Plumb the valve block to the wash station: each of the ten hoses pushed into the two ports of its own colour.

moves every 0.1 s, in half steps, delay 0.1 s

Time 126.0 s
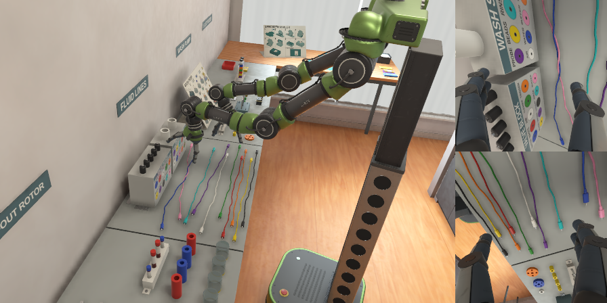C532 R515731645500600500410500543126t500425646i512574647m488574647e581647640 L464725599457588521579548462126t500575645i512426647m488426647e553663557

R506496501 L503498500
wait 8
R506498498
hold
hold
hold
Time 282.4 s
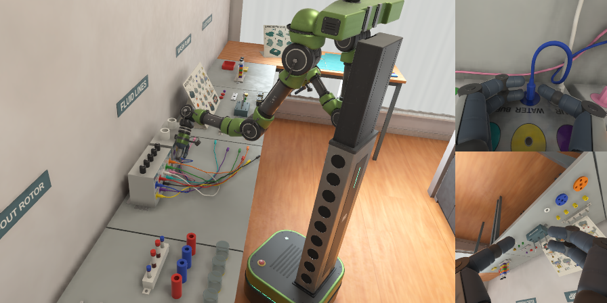C532 R606706735460588526424484436047t500467630i512532631m488531630e657695647 L460754622492600502479500402018t500518629i512483630m488483631e543688596

L549464504501530502500
L568472525501550502500
L584482551500564503500
L597490576500576503500
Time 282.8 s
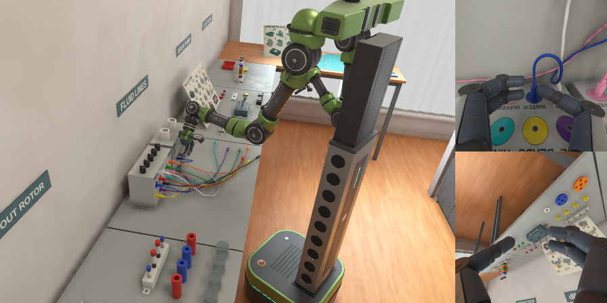C532 R606706735460588526424484436047t500467630i512532631m488531630e657695647 L466749623492600503466500406017t500518630i512483631m488484631e550692593

L603498594500582503500
L607502602501584502500
L607506602501584502500
L608508598501584502500
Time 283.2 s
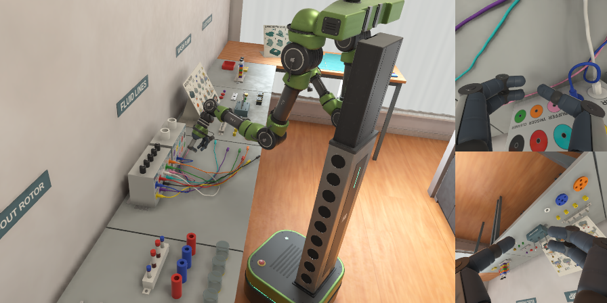C532 R606706735460588526424484437047t500467630i512532631m488531630e657695647 L481748637492600506430499428017t500518630i512483631m488484631e563695589

L609510595501584502500
L608512591503584500500
L608514588504584502500
L603518582506580501500
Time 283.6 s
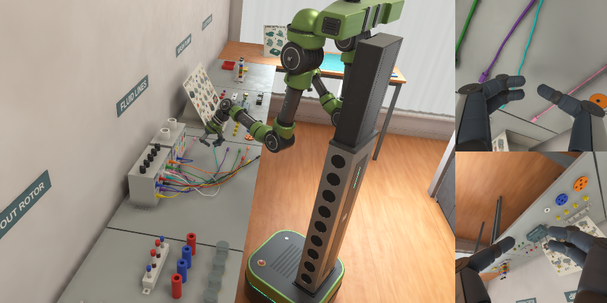C532 R606706735460588526424484436047t500467630i512532631m488531630e657695647 L498749652495599509406498467017t500518630i512483631m488484631e570696585

L595520575503574500500
L577520559503560500500
L558516544503544500500
L534510527502526499500
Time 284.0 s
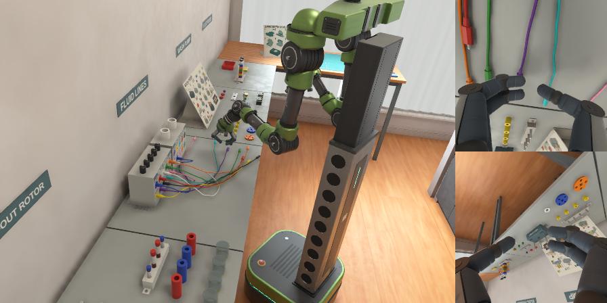C532 R606706735460588526424484436047t500467630i512532631m488531630e657695647 L513752664499599511400498507017t500518630i512483631m488484631e574697582

L518506513502514499500
hold
hold
hold
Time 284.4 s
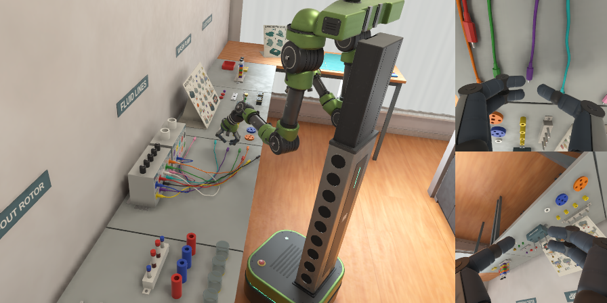C532 R606706735460588526424484436047t500467630i512532631m488531630e657695647 L517754668500599512402498519017t500518630i512483631m488484631e574697581

hold
L501508494
L499522493
L500540490
L501552492
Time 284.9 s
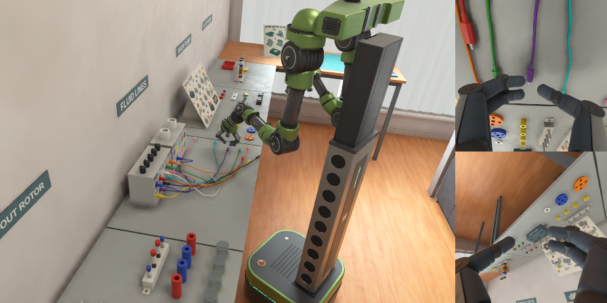C532 R606706735460588526424484436047t500467630i512532631m488531630e657695647 L517756668500599512402498519017t500518630i512483631m488484631e574697581

L501554492
L502546493t500496500i500504500m500504500
L502530496t500495500i500505500m500505500
Lt500495500i500505500m500505500
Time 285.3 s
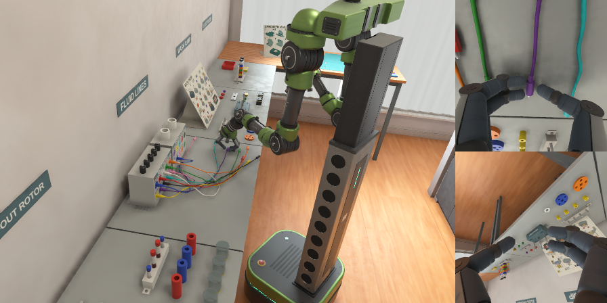C532 R606706735460588526424484436047t500467630i512532631m488531630e657695647 L517764667500599512402498519013t500516630i512485631m488485631e574697581

Lt500495500i500505500m500505500
Lt500501500i500505500m500499500
Lt500496497i500503498m500503498
Lt500486490i500509494m500511494
Lt500478483i500515490m500517490
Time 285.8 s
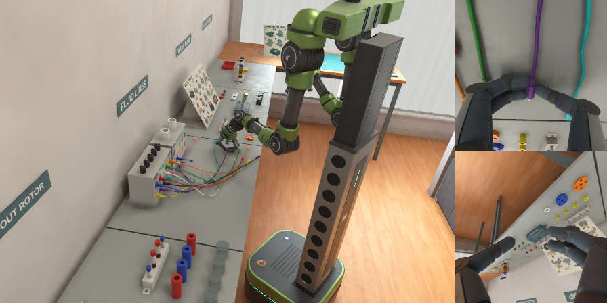C532 R606706735460588526424484436047t500467630i512532631m488531630e657695647 L517765667500599512402498519008t500514630i512489631m488487631e574697581

L499498498t500479483i500516489m500517489
L496484495502496499500t500481485i500517489m500518489
L491464489502492499500i500518488m500519488
L478438472500480497500
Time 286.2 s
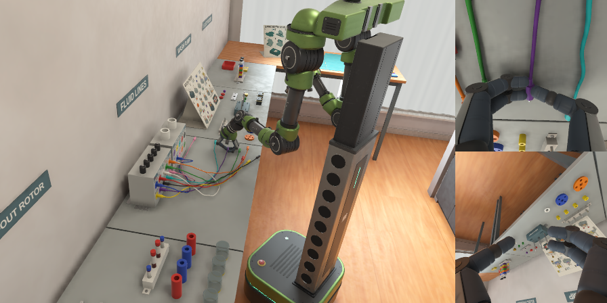C532 R606706735460588526424484436047t500467630i512532631m488531630e657695647 L517765666500599512402498518002t500508625i512489630m488488630e574697581

L463418453499466496500
L442408431499448496500
L425408412499432493500
L415420399499422493500
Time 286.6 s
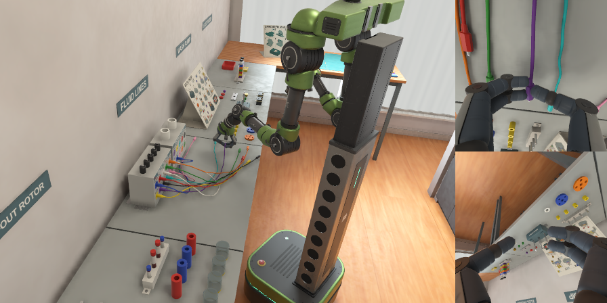C532 R606706735460588526424484436047t500467630i512532631m488531630e657695647 L512754661500599513400500503002t500508625i512489630m488488630e575697580

L408436391501418492500
L409454386501416492500
L410466380501416492500
L412476376501416492500
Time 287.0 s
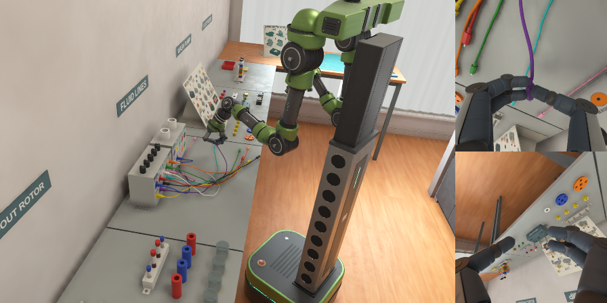C532 R606706735460588526424484436047t500467630i512532631m488531630e657695647 L500744647500599513406504467002t500508625i512489630m488488630e573697581

L412484373502416493500
L412490373502414493500
L413494378503414495500
L418498394503420495500
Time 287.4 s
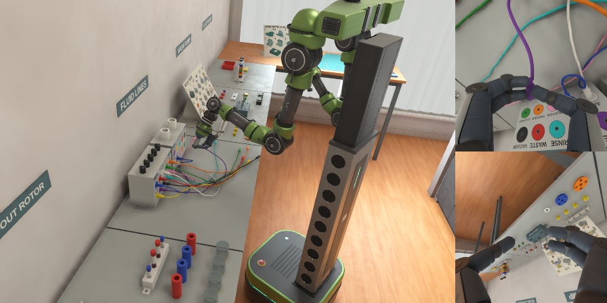C532 R606706735460588526424484436047t500467630i512532631m488531630e657695647 L484740626498599515434510425002t500508625i512489630m488488630e568696583

L424500417505428496500
L433500448503444498500
L444500471502460499500
L463500489
